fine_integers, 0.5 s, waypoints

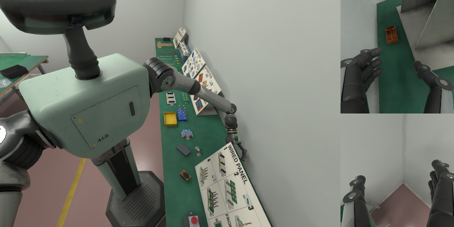R 877 -282 560, 88 12 -46, 14 -99 1, 126, tips 0 -75 145, 23 74 147, 0 74 147, -23 74 147. L 474 496 88, 61 -57 -55, -77 -57 -28, 62, tips 0 41 145, 23 -38 147, 0 -38 147, -23 -38 147. Base. Camera 460 -110 879, -48 54 -70, 73 69 3
87703,-28233,55991,-26183,-1936,-15948,12610,0,-7545,14502,2303,7374,14670,0,7374,14670,-2303,7373,14670,47379,49649,8814,22314,-13532,13806,6208,0,4132,14480,2303,-3846,14683,0,-3847,14683,-2303,-3847,14683,0,0,0

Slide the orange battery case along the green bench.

87741,-28248,55957,-26181,-1942,-15941,12610,0,-7528,14510,2303,7360,14675,0,7360,14675,-2303,7360,14675,51911,45728,6961,22512,-13569,13808,6230,0,4149,14516,2303,-3883,14686,0,-3884,14686,-2303,-3884,14686,1,-7,-5
